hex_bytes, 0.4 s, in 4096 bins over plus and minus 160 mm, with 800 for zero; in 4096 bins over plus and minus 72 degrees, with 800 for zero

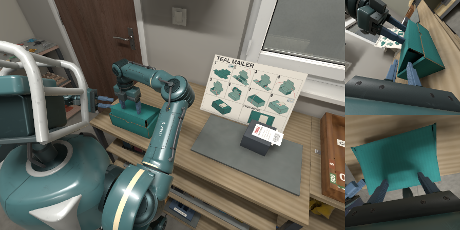R -206 572 655, 0 100 -1, 89 0 -46, 80. L -321 592 721, 99 17 -2, -17 94 -29, 25. Base. Camera 701, -1 69 73, 100 2 0

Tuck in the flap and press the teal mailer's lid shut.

7BD8059278007FF7E946D7C37787696316B967BC6E800800800
